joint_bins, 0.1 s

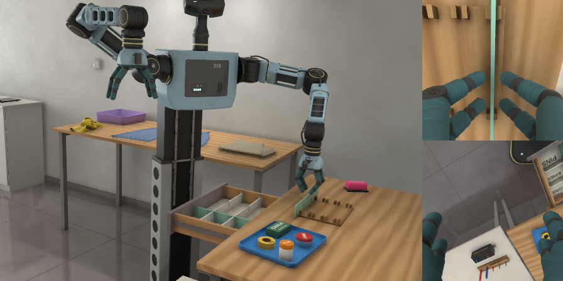R joints 16 125 -5 112 -54 89 105, 358 -404 1253, 0 0 -100, 0 100 0, 112, tips 19 -66 131, 19 66 131, -19 66 131, -19 -66 131. L joints 84 49 -116 94 -97 60 -104, 462 254 898, -1 0 -100, -88 -48 1, 16, tips 19 16 131, 19 -16 131, -19 -16 131, -19 16 131. Torso joints 820. Base. Camera 1585 -885 1411, -83 52 -22, 52 85 5

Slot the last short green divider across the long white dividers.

128 128 128 128 128 128 128 255 128 128 128 128 128 128 128 128 128 128 128 128 124 125 128 123 127 125 128 36 128 128 128 128 128 128 128 128 128 128 128 128 128 128 128 128
